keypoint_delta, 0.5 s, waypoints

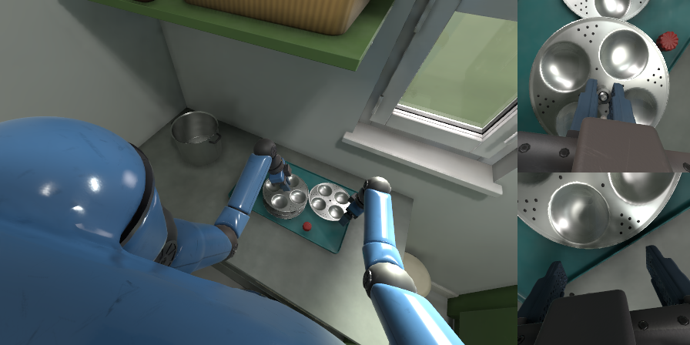R 378 825 379, -2 100 3, 82 0 58, 94. L 111 739 469, 41 91 -5, -12 0 -99, 17. Base. Camera 876, 0 81 59, 100 0 0

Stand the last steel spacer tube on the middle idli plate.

R500500500 L500509499497501478503501523 B500500500
